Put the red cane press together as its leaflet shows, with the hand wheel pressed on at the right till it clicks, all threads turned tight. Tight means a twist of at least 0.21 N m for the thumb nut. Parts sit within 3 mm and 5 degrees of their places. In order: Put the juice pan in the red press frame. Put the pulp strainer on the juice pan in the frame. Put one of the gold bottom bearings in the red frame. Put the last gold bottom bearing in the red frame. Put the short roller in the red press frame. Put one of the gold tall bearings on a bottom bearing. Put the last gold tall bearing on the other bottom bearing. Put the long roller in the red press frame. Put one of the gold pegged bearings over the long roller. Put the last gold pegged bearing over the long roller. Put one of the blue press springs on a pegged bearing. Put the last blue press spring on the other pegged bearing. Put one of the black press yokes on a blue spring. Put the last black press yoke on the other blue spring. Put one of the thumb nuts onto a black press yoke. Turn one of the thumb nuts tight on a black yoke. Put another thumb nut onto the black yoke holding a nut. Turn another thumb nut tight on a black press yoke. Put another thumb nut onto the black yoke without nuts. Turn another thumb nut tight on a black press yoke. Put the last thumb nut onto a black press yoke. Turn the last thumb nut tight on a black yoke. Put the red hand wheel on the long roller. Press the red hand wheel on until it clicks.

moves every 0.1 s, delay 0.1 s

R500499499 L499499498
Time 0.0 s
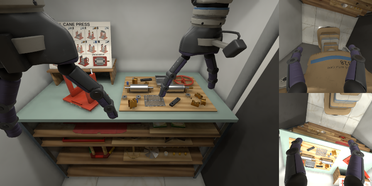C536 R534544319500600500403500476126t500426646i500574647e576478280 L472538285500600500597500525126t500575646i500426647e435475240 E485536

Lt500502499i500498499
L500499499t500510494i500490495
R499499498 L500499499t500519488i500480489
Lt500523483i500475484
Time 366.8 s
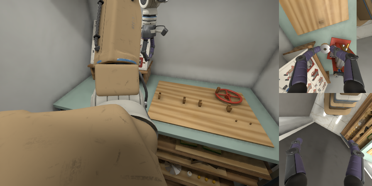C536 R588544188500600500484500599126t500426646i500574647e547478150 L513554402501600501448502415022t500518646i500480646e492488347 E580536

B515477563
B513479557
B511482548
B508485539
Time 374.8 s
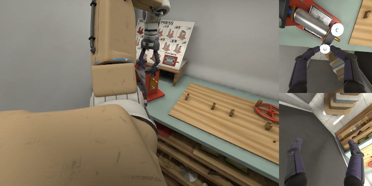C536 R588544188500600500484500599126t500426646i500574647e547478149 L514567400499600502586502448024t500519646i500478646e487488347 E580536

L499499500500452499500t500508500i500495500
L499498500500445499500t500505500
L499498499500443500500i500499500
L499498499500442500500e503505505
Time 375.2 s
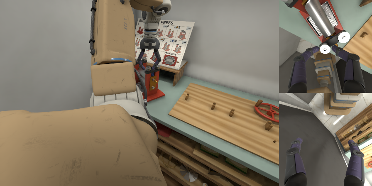C536 R588544188500600500484500599126t500426646i500574647e547478149 L514567400499600501600501507036t500527646i500474647e486491350 E580536

L499498498500442499500e502502502
L498498498500443499500e501500501
L498498498500442499500e501500500
L499498499500442500500e501502501
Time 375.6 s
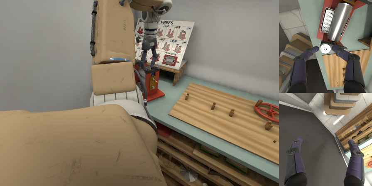C536 R588544188500600500484500599126t500426646i500574647e547478149 L514567400499600500568500573036t500527646i500474647e485492351 E580536

L500498499501443500500e502501501
L499499499501442500500e501500500
L499499498500443500500e502501501
L499498498500442499500e503500501
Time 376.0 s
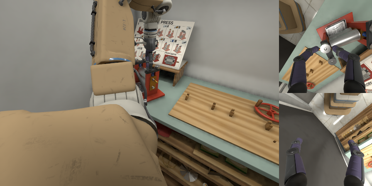C536 R588544188500600500484500599126t500426646i500574647e547478149 L514567400499600501477499597036t500527646i500474647e485492351 E580536

L499498499500442499500e502500500
L499498499500443500500e502500500
L499498499500442500500e502501502
L499499498500443500500e501502501
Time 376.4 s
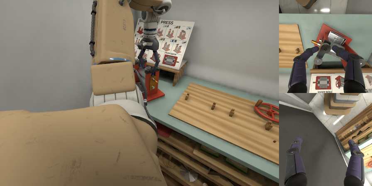C536 R588544188500600500484500599126t500426646i500574647e547478149 L514567400500600500411499545036t500527646i500474647e485492351 E580536

L499499498500443500500e501501500
L499498499500442500500e502500500
L499498499500443499500e501500500
L499498499501445499500t500495500i500505500e501500500
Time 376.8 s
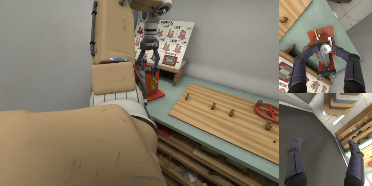C536 R588544188500600500484500599126t500426646i500574647e547478149 L514567400499600500408499460036t500527646i500474647e486492351 E580536

L499498499501450500500
L499498498500459500500t500495500i500505500e502501501
L499499498500476500500t500495500i500505500
L499499498500492500500t500495500i500505500
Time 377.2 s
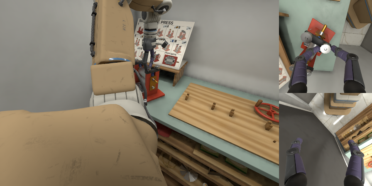C536 R588544188500600500484500599126t500426646i500574647e547478149 L514567400500600500459500409027t500522646i500478647e485492351 E580536

Lt500499500i500501500
L499498499t500496498i500507497
Lt500492497i500514495
L499499499500503500500t500489496i500517494
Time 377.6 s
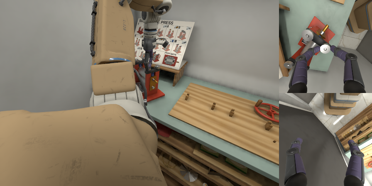C536 R588544188500600500484500599126t500426646i500574647e547478149 L514567400499600500466500406025t500521646i500479647e485492351 E580536

L499498498500519500500
L499498498500538500500t500488496
L499498499500550500500t500489496
L499498499500555500500
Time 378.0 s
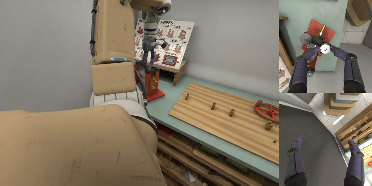C536 R588544188500600500484500599126t500426646i500574647e547478149 L514567400499600500440500420022t500520646i500481646e486491350 E580536

L499498499500557500500i500516494e502497497
L499498499500557500500e500501501
L499498499500558500500e500501501
L499498498500558500500e502501500
